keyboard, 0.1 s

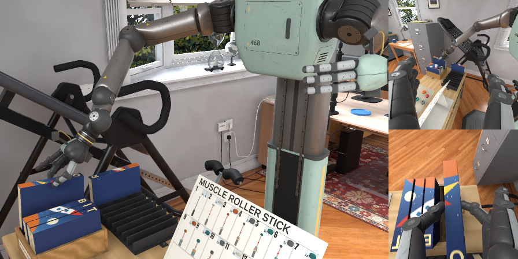R -438 535 1062, -57 70 -43, -62 -2 79, 23, tips 0 -21 144, 23 84 143, 0 19 146, -23 77 145. L 285 167 866, -87 16 47, 48 5 88, 126, tips 0 76 145, 23 -74 147, 0 -74 147, -23 -74 147. Base. Camera 1485, 0 33 95, 100 0 0

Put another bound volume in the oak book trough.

R> d1 f3 s1 x15
